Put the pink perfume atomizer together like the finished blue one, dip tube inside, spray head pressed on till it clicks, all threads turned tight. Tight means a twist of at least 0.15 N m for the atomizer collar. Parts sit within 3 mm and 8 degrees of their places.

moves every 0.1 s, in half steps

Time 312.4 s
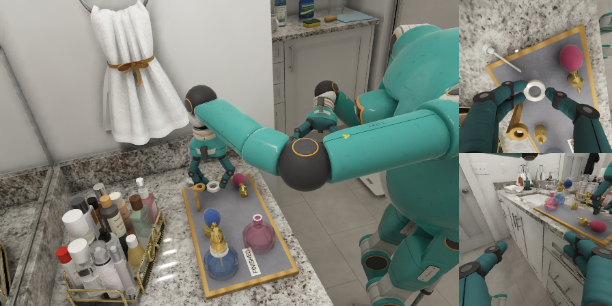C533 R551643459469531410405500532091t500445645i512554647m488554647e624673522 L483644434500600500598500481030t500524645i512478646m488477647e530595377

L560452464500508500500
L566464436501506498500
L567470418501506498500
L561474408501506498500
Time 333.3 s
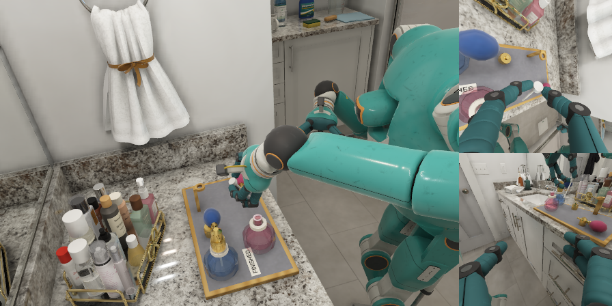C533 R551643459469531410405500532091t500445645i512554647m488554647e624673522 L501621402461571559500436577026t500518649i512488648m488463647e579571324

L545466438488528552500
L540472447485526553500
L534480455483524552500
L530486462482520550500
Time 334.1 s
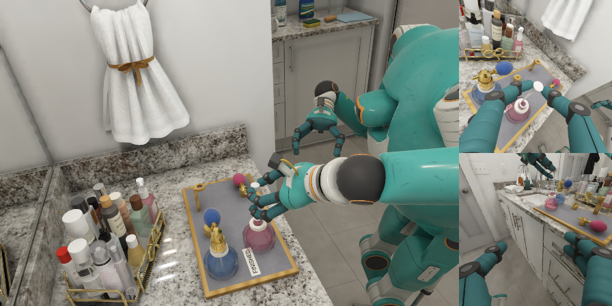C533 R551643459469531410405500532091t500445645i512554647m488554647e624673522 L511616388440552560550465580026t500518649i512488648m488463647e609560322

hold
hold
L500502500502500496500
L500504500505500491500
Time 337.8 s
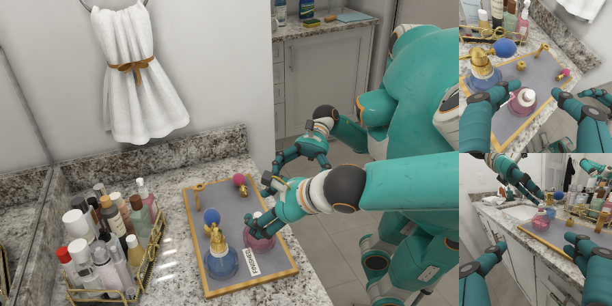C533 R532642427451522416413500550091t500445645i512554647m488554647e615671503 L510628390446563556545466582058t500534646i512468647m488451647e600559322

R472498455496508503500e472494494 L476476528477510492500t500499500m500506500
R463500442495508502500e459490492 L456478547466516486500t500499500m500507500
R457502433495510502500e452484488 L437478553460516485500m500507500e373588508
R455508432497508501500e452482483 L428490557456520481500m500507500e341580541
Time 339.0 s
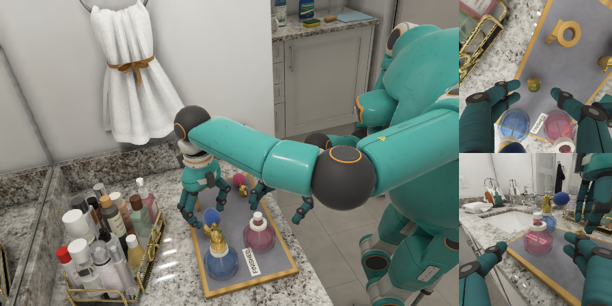C533 R517645403443518420418500558091t500445645i512554647m488554647e598665497 L480643402501600501580499560049t500533646i512468647m488467647e539586356

L499510497498502499500
L500502500
hold
hold
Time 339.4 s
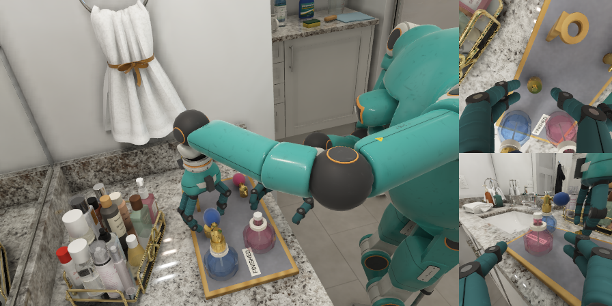C533 R517645403443518420418500558091t500445645i512554647m488554647e598665497 L480645402501600500581499559049t500533646i512468647m488468647e539587356

hold
R490510493500502500500 L501510498t500498499i500502499m500502499
R478520486 L501520498500498500500t500492498i500505499m500506499
R475522479498502499500e480492496 L501526498t500497500i500502500m500503500
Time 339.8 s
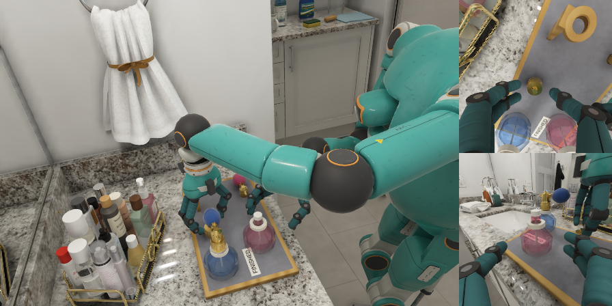C533 R514647401442518420419500559091t500445645i512554647m488554647e597665497 L481647402501600500580499559042t500529645i512471646m488471646e539588356

R476520478498502499500 L501524498t500492499i500506499m500506499
R478518474 L501524498502500501500t500502501i500500501m500499501
R478514470e475482487 L500520500m500499500
R479514471e476482489 L500514500
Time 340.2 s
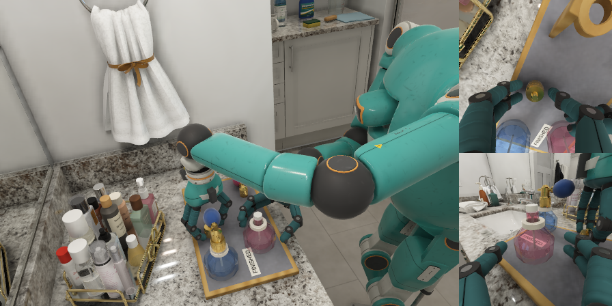C533 R509651396442517420419501559091t500445645i512554647m488554647e592662494 L481652401501600501580499560040t500529645i512472647m488472647e539590355

R483512477e483486486 Li500499500m500499500
R491508488e491494491
R497502496e497498496
Re501500498
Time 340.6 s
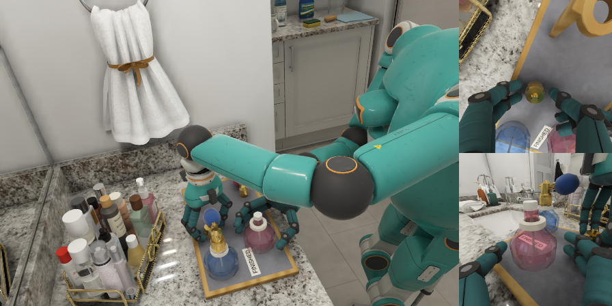C533 R507653393442517420419501559091t500445645i512554647m488554647e590660493 L481653401501600501580499560042t500530646i512471647m488471647e539590355

hold
Rt500507500i500497500m500497500 Lt500496500i500504500m500504500
Rt500514500i500489500m500489500 Lt500488500i500512500m500512500
Lt500488500i500512500m500512500
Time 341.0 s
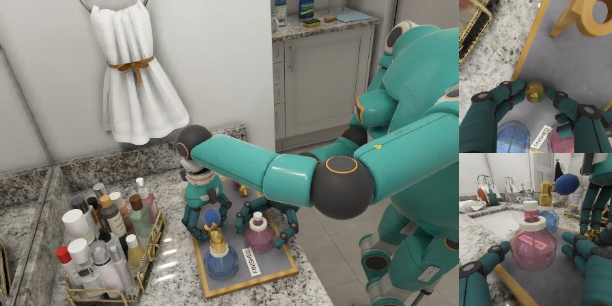C533 R507652393442517420419501559077t500454646i512548647m488548647e590660492 L481652402501600501580499560029t500523646i512477647m488477647e539590355

Ri500489500m500489500 Lm500508500
Rt500493500i500500499m500500499 Lt500496499i500503499m500503499
Rt500496500i500499500m500499500 Lt500491496i500506497m500506497
Rt500504500i500496500m500495500 Lt500486494i500510496m500510496
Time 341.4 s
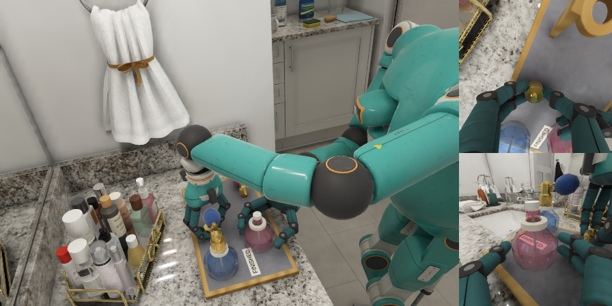C533 R507652393442517420419501559074t500452646i512543647m488543647e590660492 L481652402501600501580499560021t500519645i512481646m488481646e539590355

Rt500517499i500486499m500486499 Lt500486494m500511496
Rt500502500i500497500m500497500 Lt500486495i500511497m500512497
Rt500502500i500498500m500498500
Rt500509499i500494499m500493499
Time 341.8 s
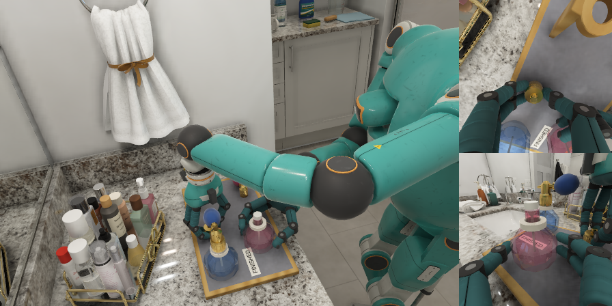C533 R507652393442517420419501559069t500455646i512541647m488541647e590660492 L481652401501600501580499560020t500518645i512482646m488481647e539590355

Rt500517498i500489499m500489499 Lm500512496
Rt500517498i500488499m500488499 L500496500
Rt500518498i500487499m500487499 L501484503500496500500
Ri500487498m500486498 L502468505500490500500
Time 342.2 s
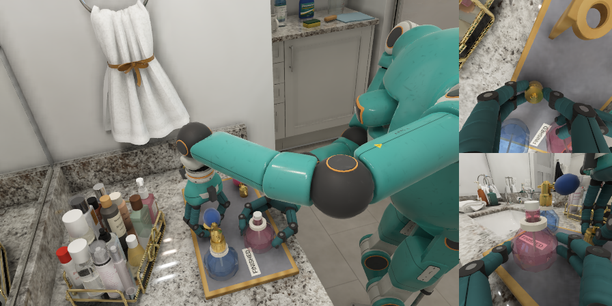C533 R507652393442517420419501559066t500457645i512540647m488540647e590660492 L481650402501600501579499561020t500518645i512482646m488481647e539590355

L507452520500472500500
L514442533500454500500
L524444536500444500500
L533450527500438500500
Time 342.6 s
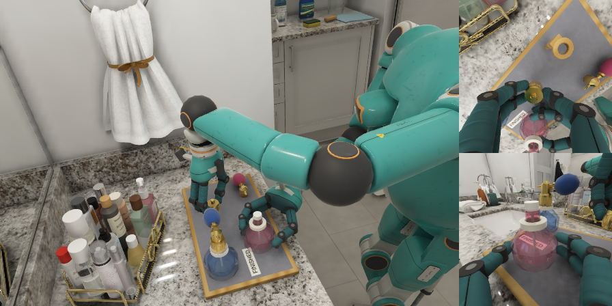C533 R507652393442517420419501559066t500457645i512540647m488540646e590660492 L485638408500600501553499585020t500518645i512482646m488481647e538585356

L546456504500434500500
L555460482500434500500
L563462459501434498500e543468446
L566462445501436498500
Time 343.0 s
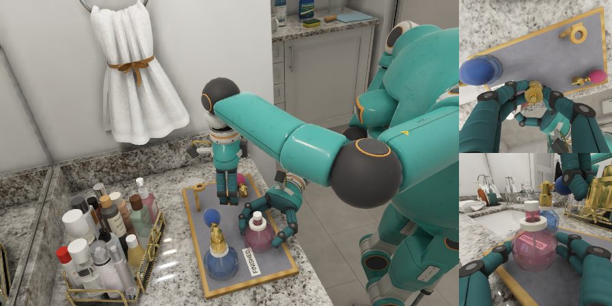C533 R507652393442517420419501559066t500457645i512540647m488540646e590660492 L497629403500600500507500600020t500518645i512482646m488481647e544579348

L563464438500436500500
L558472443501440498500
L541486458501454498500
L522502476501468498500
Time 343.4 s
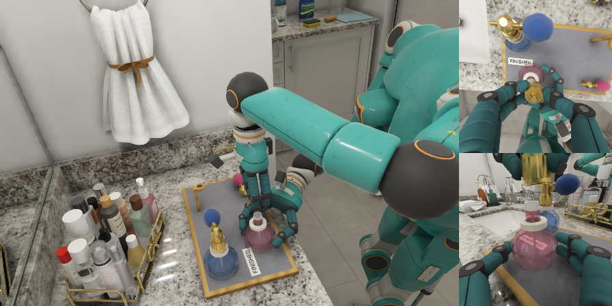C533 R507652393442517420419501559066t500457645i512540647m488540646e590660493 L508625392500600500468500595020t500518645i512482646m488481647e556574337

L510506490498482499500
L502502496498494499500
L500500500
hold
hold
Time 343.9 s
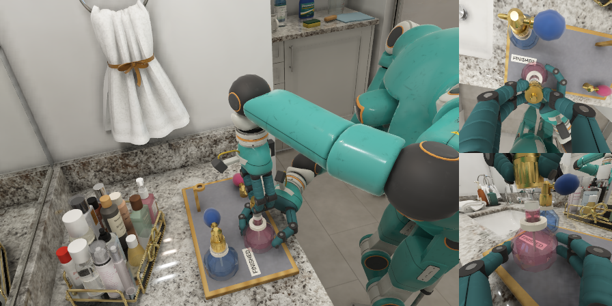C533 R507652393442517420419501559066t500457645i512540647m488540646e590660492 L509625391500600500463500593020t500518645i512482646m488481647e558573336

L498504499
L498508499
L498512499
L500512500
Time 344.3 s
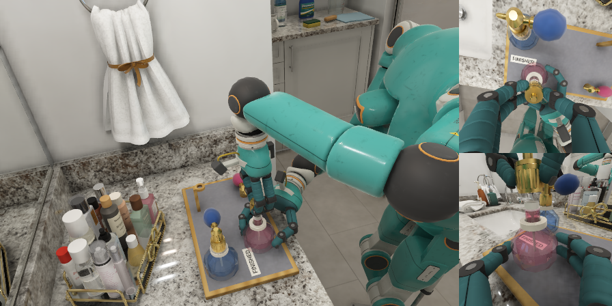C533 R507652393442517420419501559066t500457645i512540647m488540646e590660492 L508627391500600500463500593020t500518645i512482646m488481647e558574336

L500510500
L500508500
L500510500
L500510500
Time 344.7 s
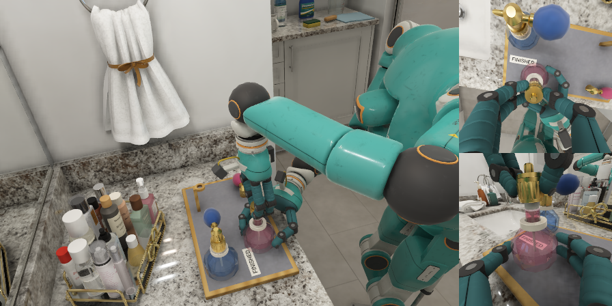C533 R507652393442517420419501559066t500457645i512540647m488540646e590660492 L508629391500600500463500593020t500518645i512482646m488481647e558575335

L499510502
L500510500
L500510500
L500510500
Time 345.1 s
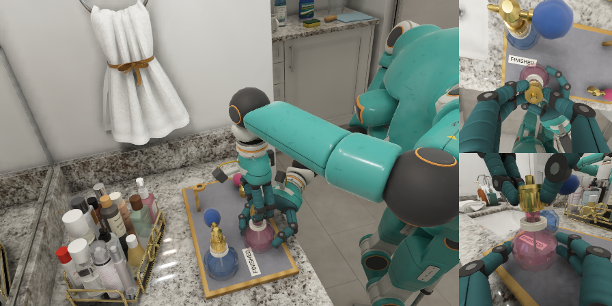C533 R507652393442517420419501559066t500457645i512540647m488540646e590660492 L508631391500600500463500593020t500518645i512482646m488481647e558576335

L500510500
L500510500
L500500500
hold
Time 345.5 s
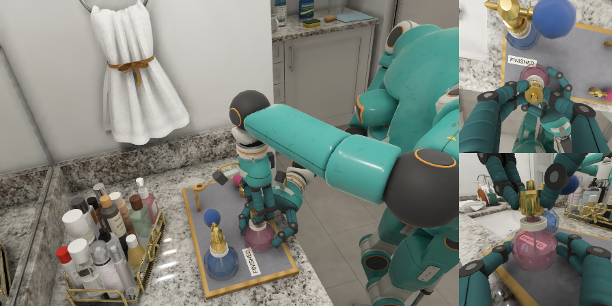C533 R507652393442517420419501559066t500457645i512540647m488540646e590660493 L508632391500600500463500593020t500518645i512482646m488482646e558576335

hold
hold
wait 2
L501500503501542498500
L501500503501586498500
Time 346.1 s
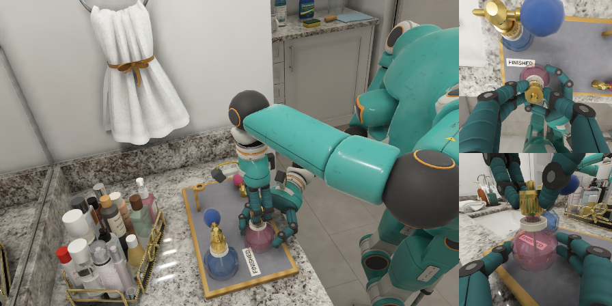C533 R507652393442517420419501559066t500457645i512540647m488540646e590660493 L508632391501600500484500599020t500518645i512482646m488482646e557576335

L502500501500600500500
L502502501499600502500
L502500501500602500500
L502500501500602500500
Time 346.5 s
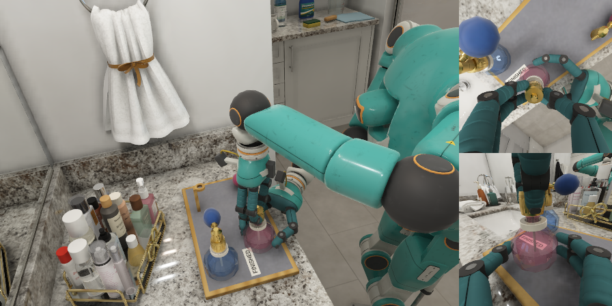C533 R507652393442517420419501559066t500457645i512540647m488540646e590660492 L509632391501600500556500583020t500518645i512482646m488482646e557578335

L502502501500602500500e500500500
L503500499500602500500
L501500498500600500500
L501502498500600500500
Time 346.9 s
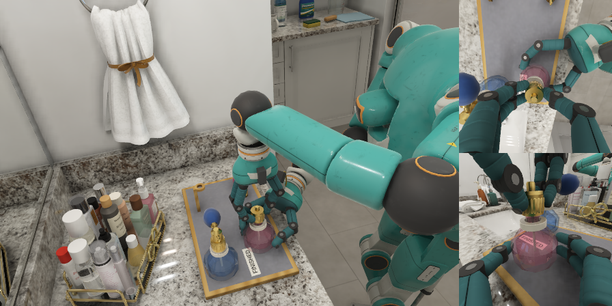C533 R507652393442517420419501559066t500457645i512540647m488540646e590660492 L509633391501600500598499521020t500518645i512482646m488482646e558578335

L500500500498602499500
L500500500498602499500
L500502500500602500500e504498497
L499502497500594500500
